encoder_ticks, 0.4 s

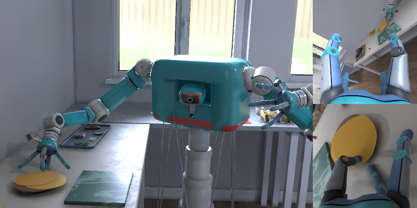R joints 28 40 -11 73 66 -54 147, 613 -375 25, 62 38 -68, -58 -37 -73, 22, tips 0 -18 123, 92 0 113, 0 18 123, -95 0 110. L joints -22 43 50 139 -65 61 -128, 302 360 317, 70 -70 -15, -71 -69 -11, 126, tips 0 73 123, 73 0 123, 0 -73 123, -73 0 123. Torso joints 446. Base. Camera 1505 676 569, -84 -51 -21, -52 85 2
2365,2502,1927,2884,2795,1429,3720,22,0,-18,123,92,0,113,0,18,123,-95,0,110,1797,2538,2612,3634,1311,2742,587,126,0,73,123,73,0,123,0,-73,123,-73,0,123,446,0,0,2048

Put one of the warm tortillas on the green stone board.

2399,2479,1919,2837,2790,1439,3706,23,0,-17,123,95,0,109,0,19,123,-96,0,109,1797,2538,2611,3634,1310,2741,587,126,0,73,123,73,0,123,0,-73,123,-73,0,123,446,0,0,2048
